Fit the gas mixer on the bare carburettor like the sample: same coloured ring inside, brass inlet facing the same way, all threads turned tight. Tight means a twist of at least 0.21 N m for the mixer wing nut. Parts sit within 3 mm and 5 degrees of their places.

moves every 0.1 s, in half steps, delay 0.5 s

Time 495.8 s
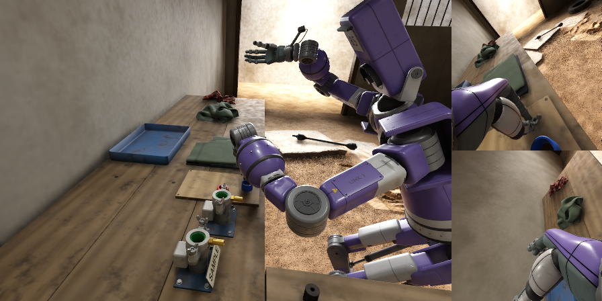C524 R525515526402485489484539591096t515488623i521606624m504606625r487607622e619553552 L519617452500600500495500400000t515460624i516446625m506456566r490459559e545590365

L479472448500416500500t501490497i501509497m500500498
L477472447500418500500t501489496i502511496
L476474445500416500500r500499499
L476476445500418500500t502488496i502512496m500500499e493484505
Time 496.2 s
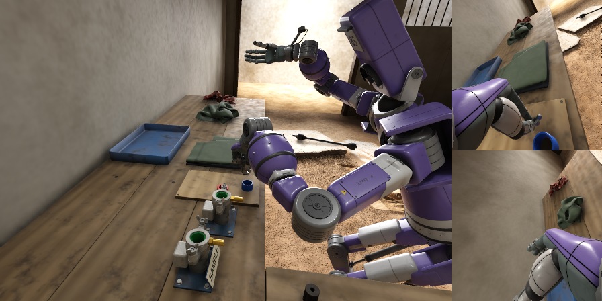C524 R525515526402485489484539591096t515488623i521606624m504606625r487607622e619553552 L516609445500600500546500411000t515460624i516446625m506456566r490458558e547587356

L476478445500416500500e488484515
L476480445499416498500i502512495e485478516
L477482447499416498500e481458513
L477482447497416499500e481438511
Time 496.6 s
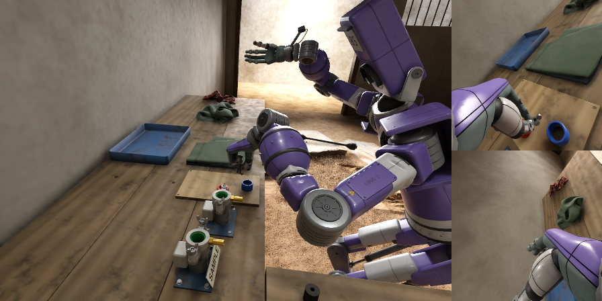C524 R525515526402485489484539591096t515488623i521606624m504606625r487607622e619553552 L511604433500600500588500453000t515459624i516446625m506455564r490457556e548584353

L480484450497418499500e483412506
L483488457499420498500e486392509
L485490463500426500500e491394512
L489494474500438500500e494418519
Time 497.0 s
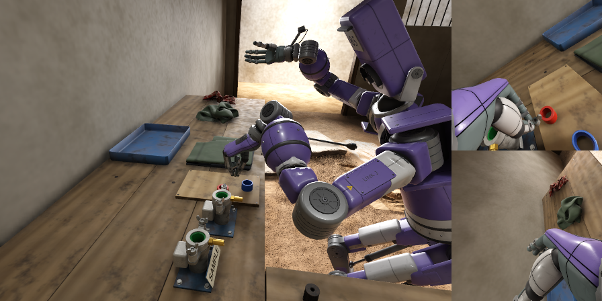C524 R525515526402485489484539591096t515488623i521606624m504606625r487607622e619553552 L506599422500600501599500512000t515460624i516447625m506455563r490457556e545579355

L492498484500454500500e496446518
L495500491500472500500t501490496i501509496e495472517
L498502494500484500500t501494498i501505498e497488510
Lt501495499i501504499m500500501r500501501
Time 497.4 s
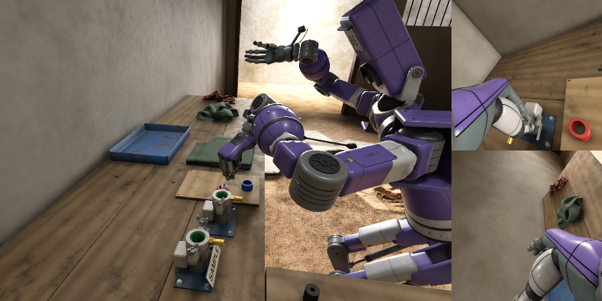C524 R525515526402485489484539591096t515488623i521606624m504606625r487607622e619553552 L502596412500600500577500564000t515460624i516447625m506455563r490457556e543559357

Lm500500502
L501502502r500501502
hold
hold
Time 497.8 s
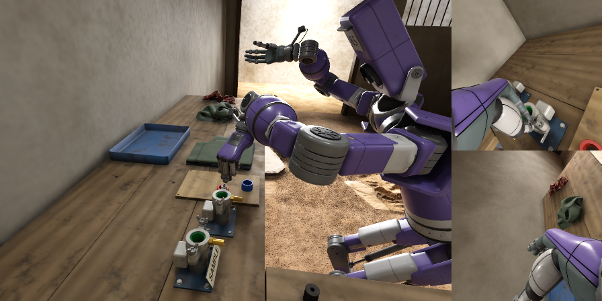C524 R525515526402485489484539591096t515488623i521606624m504606625r487607622e619553552 L501596409500600500558500581000t515460624i516446625m506455563r490457556e542551359

hold
L501500502
hold
hold
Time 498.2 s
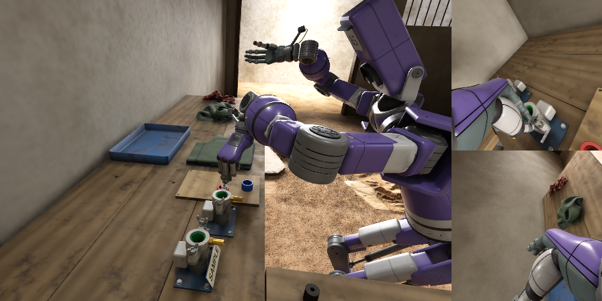C524 R525515526402485489484539591096t515488623i521606624m504606625r487607622e619553552 L501596410500600500558500581000t515460624i517445626m506455565r490458558e542551360

hold
L500502500494500502500e500490506
L500504500489500504500e498482513
L500506500491500503500
L500506500e500488506
L500504500e503482501
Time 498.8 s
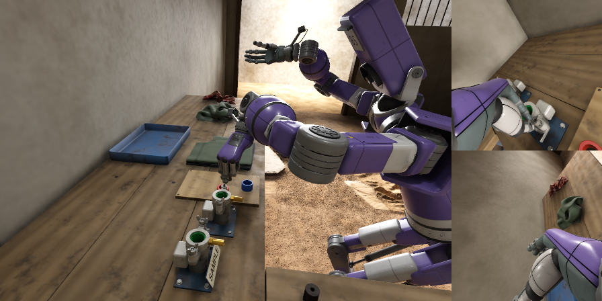C524 R525515526402485489484539591096t515488623i521606624m504606625r487607622e619553552 L501596410500600500558500581000t515460624i517445626m506455565r490458558e542551360

L500506500e503484501
L500506500e502492499
L499506498e502492499
Le503486501
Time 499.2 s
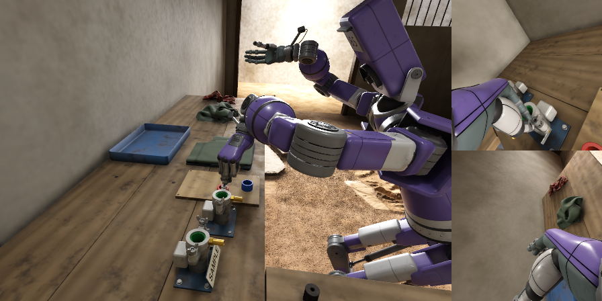C524 R525515526402485489484539591096t515488623i521606624m504606625r487607622e619553552 L501598410498600495558505581000t515460624i517445626m506455565r490458558e541548362

L502502499
hold
L499502498500506500500e503494497
L497502497500532500500t501494497i501507497e515480476
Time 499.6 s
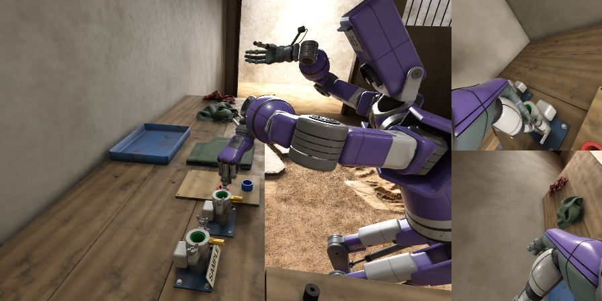C524 R525515526402485489484539591096t515488623i521606624m504606625r487607622e619553552 L501599410498600495558505581000t515460625i517445626m506455565r490458558e542546362

L496502495500556500500t501494498i501506498
L498500494500546500500t501492497
Lt500493498i500504499
Lt499492497i500506498r500500499
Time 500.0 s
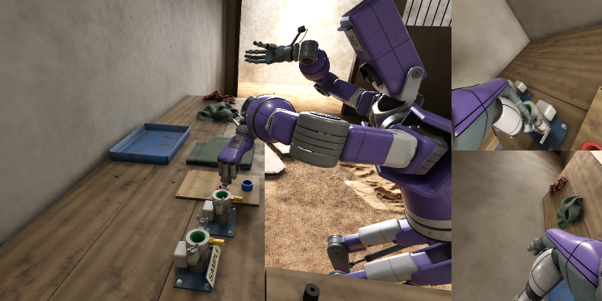C524 R525515526402485489484539591096t515488623i521606624m504606625r487607622e619553552 L501599410498600495559505580000t515460625i517446626m506455565r490458558e542544362

L498500501500500500500t500490497i501507497m500500499
L499500498t501489496i502509496r500499498
L499500498500502500500t500491497i501507497m500500499r500499499
L497500499500512500500t500497499i500502500r500500501
